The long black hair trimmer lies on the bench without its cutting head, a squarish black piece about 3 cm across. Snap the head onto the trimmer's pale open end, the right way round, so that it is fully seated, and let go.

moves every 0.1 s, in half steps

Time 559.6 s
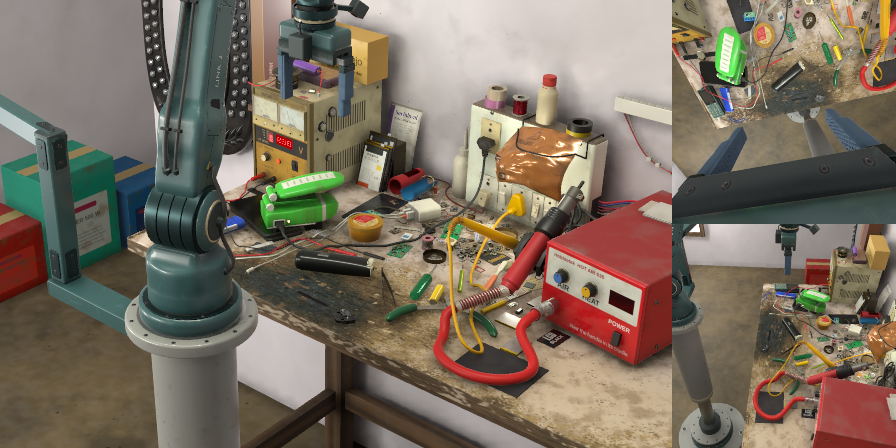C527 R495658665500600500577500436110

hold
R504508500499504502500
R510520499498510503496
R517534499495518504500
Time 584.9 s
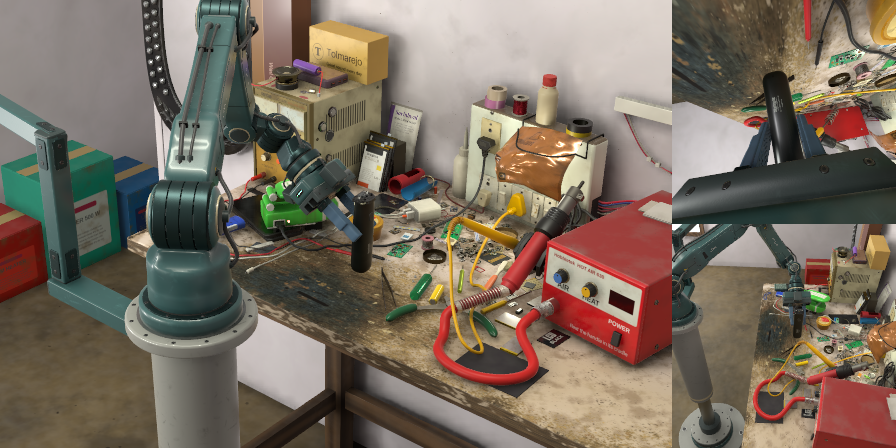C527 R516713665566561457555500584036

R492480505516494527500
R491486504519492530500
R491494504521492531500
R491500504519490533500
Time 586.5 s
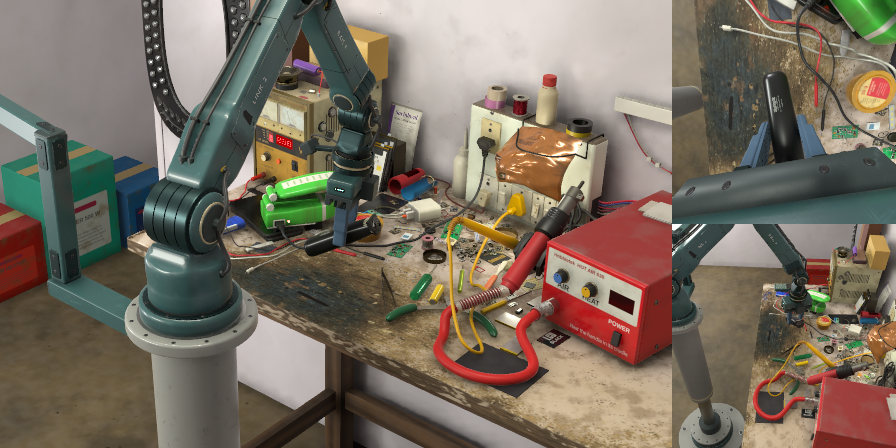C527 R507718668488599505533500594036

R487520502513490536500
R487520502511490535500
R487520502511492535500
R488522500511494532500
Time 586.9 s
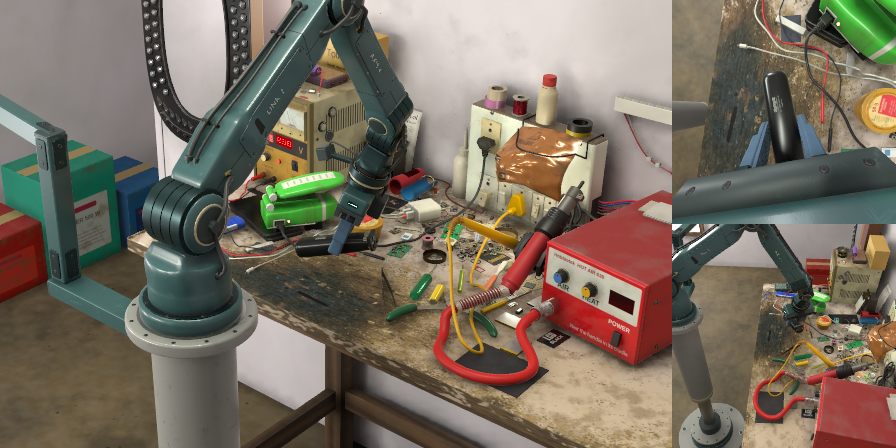C527 R504723668464593511528500596036

R490522501510494530500
R493522500508494526500
R493522500505494522500
R496522500504496517500
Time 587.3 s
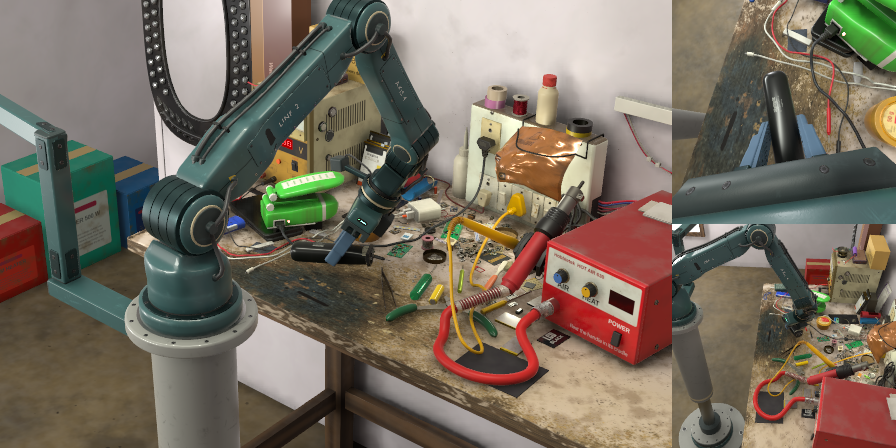C527 R503727668448585513524500597036

R496522500503498511500
R497520501501498506500
R499516502
R500510500
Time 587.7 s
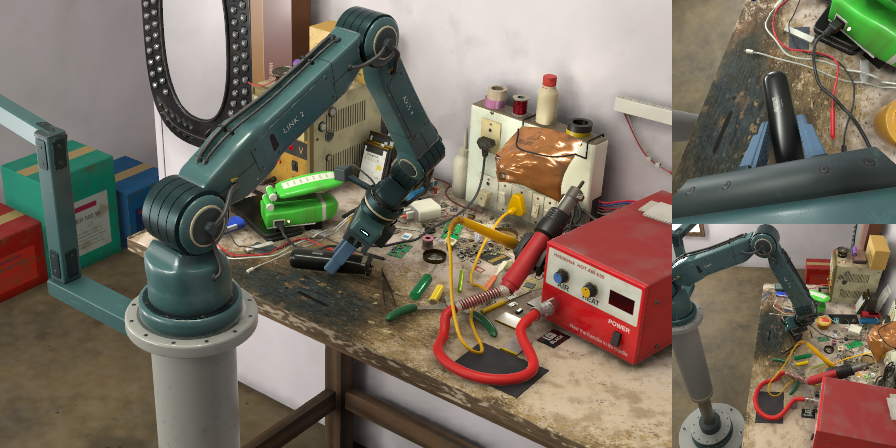C527 R502731668445582513523500597036

hold
hold
R500500500
hold
R500500500500500500525
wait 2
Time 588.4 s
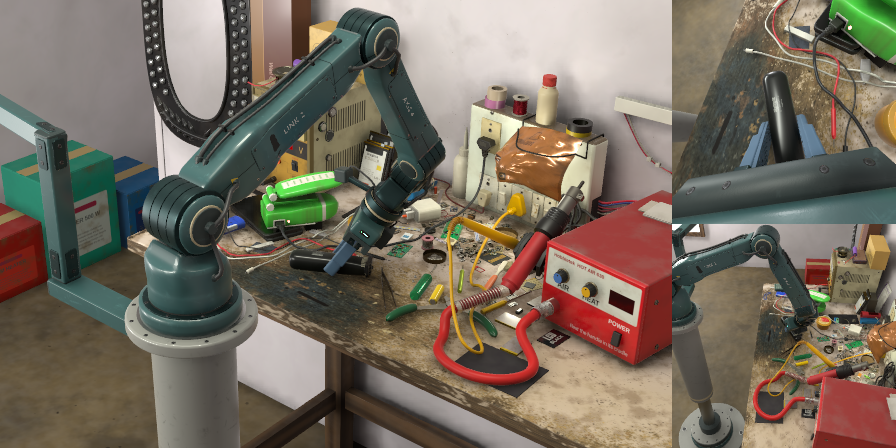C527 R502731668445582513523500597037

hold
hold
hold
R500490500
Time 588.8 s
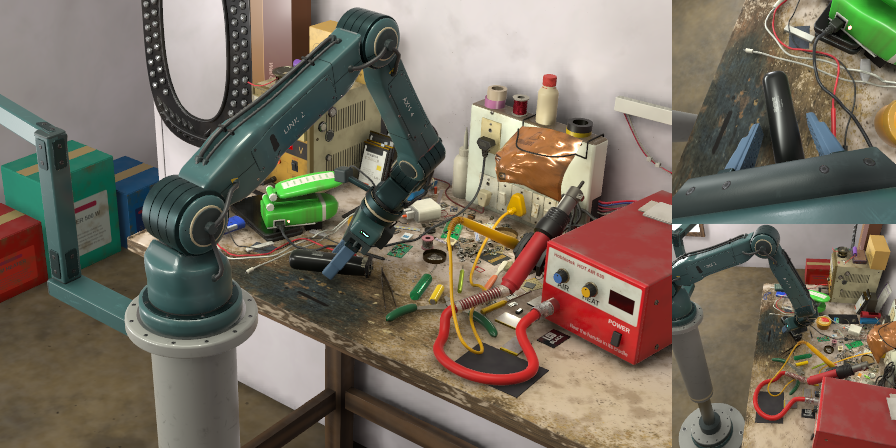C527 R502731668445582513523500597061

R500470500
R506452499498500492500
R511442497495500478500
R513442498492500467500
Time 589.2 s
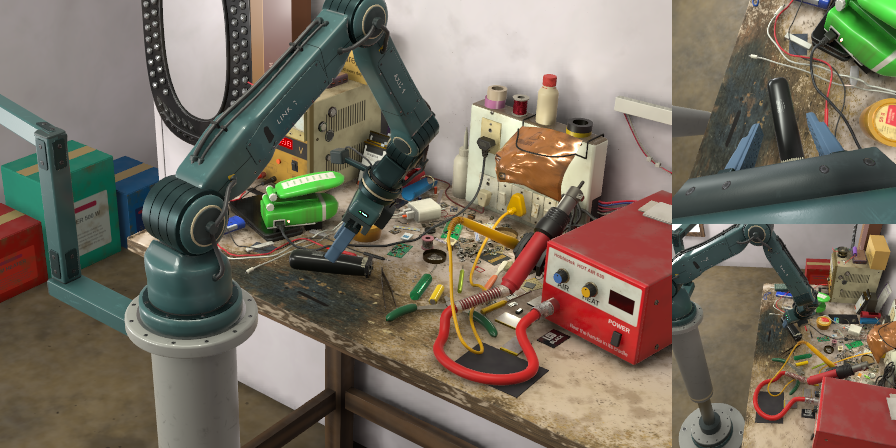C527 R504721668453587511523500597061

R514446497490500463500
R517450496490500463500
R517452496492500467500
R514456497493500472500
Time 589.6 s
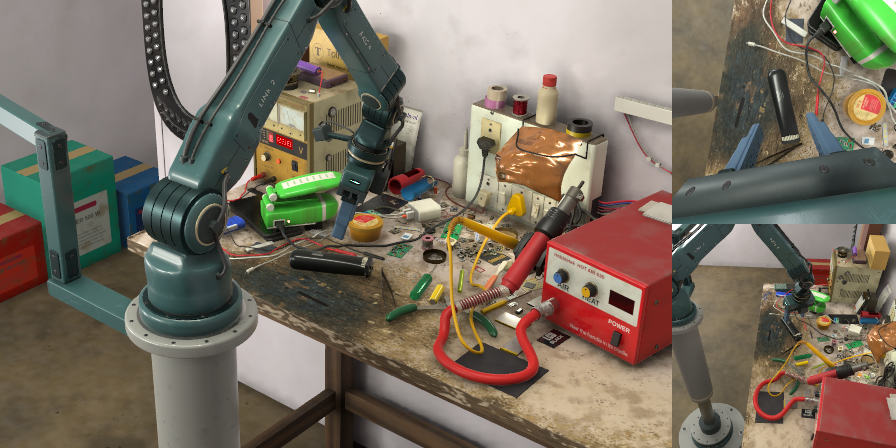C527 R507711667475597506523499597061

R509464496495500481500
R504476498496500488500
R503490499498500496500
hold
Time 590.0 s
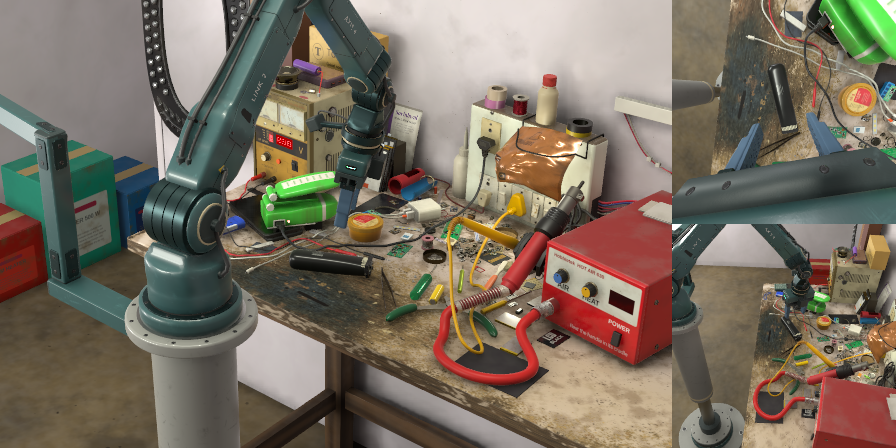C527 R508707667482598504523500597061

hold
hold
hold
hold
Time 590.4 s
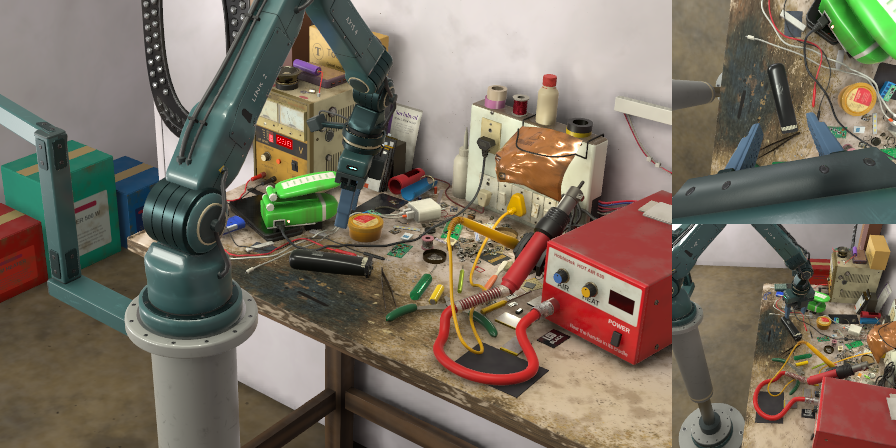C527 R508707667482598504523500597061

hold
hold
hold
hold
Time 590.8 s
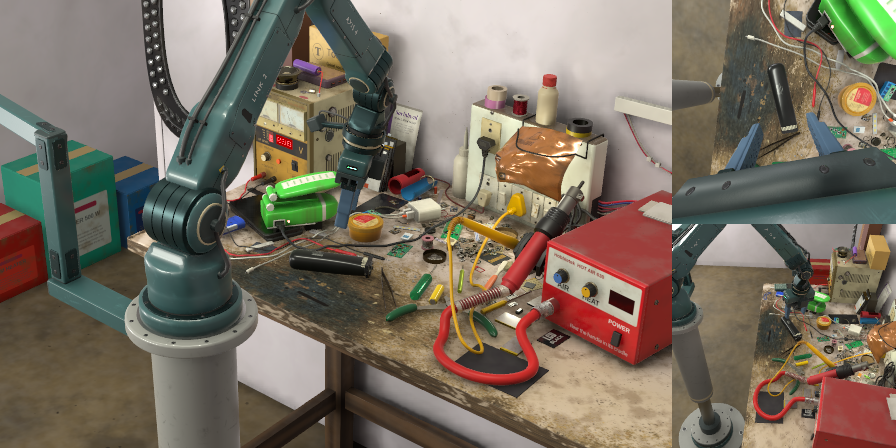C527 R508707667482598504523500597061

done
